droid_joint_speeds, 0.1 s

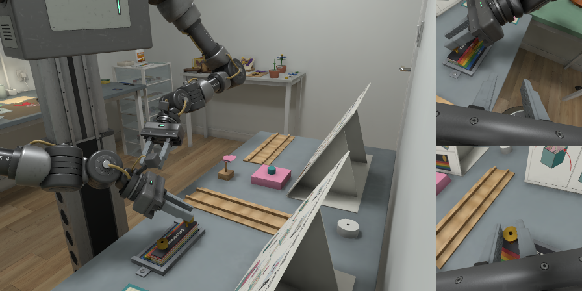R joints 31 28 -81 96 1 -27 -135, 479 -12 74, 52 63 -58, 77 -64 0, 22. L joints 15 39 -80 124 3 -37 -153, 299 22 132, 37 -73 -57, -89 -46 0, 38. Torso joints 885. Base. Camera 990 -407 487, -66 65 -37, 71 70 -3

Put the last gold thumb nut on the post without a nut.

[-0.02, 0.01, -0.01, 0.01, 0.03, 0.00, -0.02, 0.84, 0.00, 0.00, 0.00, 0.00, 0.00, 0.00, 0.01, 0.65, 0.000, 0.000, 0.000, 0.00]
